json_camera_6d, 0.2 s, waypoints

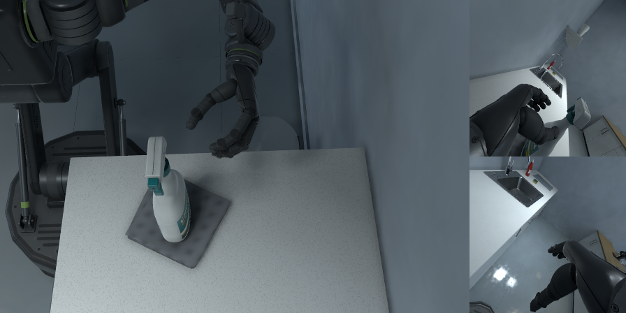R -523 -30 801, 3 47 88, 2 88 -48, 96, tips 15 -12 123, 21 106 124, 4 106 125, -13 107 122, -28 104 102. L -49 -36 927, -73 68 -11, -66 -65 39, 46, tips 15 -16 124, 21 -77 125, 4 -77 126, -13 -78 121, -28 -80 109. Camera 1031, -3 -47 -88
{"right": {"position": [-0.523, -0.030, 0.801], "rotation": [0.999, -0.033, -0.013, 0.023, 0.879, -0.475], "gripper": 0.096, "thumb": [0.015, -0.012, 0.123], "index": [0.021, 0.106, 0.124], "middle": [0.004, 0.106, 0.125], "ring": [-0.013, 0.107, 0.122], "little": [-0.028, 0.104, 0.102]}, "left": {"position": [-0.049, -0.036, 0.927], "rotation": [-0.192, -0.356, -0.915, -0.657, -0.646, 0.389], "gripper": 0.046, "thumb": [0.015, -0.016, 0.124], "index": [0.021, -0.077, 0.125], "middle": [0.004, -0.077, 0.126], "ring": [-0.013, -0.078, 0.121], "little": [-0.028, -0.080, 0.109]}}

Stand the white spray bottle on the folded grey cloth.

{"right": {"position": [-0.524, -0.029, 0.801], "rotation": [0.999, -0.033, -0.014, 0.023, 0.880, -0.474], "gripper": 0.096, "thumb": [0.015, -0.012, 0.123], "index": [0.021, 0.106, 0.124], "middle": [0.004, 0.106, 0.125], "ring": [-0.013, 0.107, 0.122], "little": [-0.028, 0.104, 0.102]}, "left": {"position": [-0.033, -0.059, 0.917], "rotation": [-0.196, -0.357, -0.913, -0.654, -0.647, 0.393], "gripper": 0.047, "thumb": [0.015, -0.016, 0.124], "index": [0.021, -0.077, 0.125], "middle": [0.004, -0.076, 0.126], "ring": [-0.013, -0.079, 0.121], "little": [-0.028, -0.080, 0.109]}}
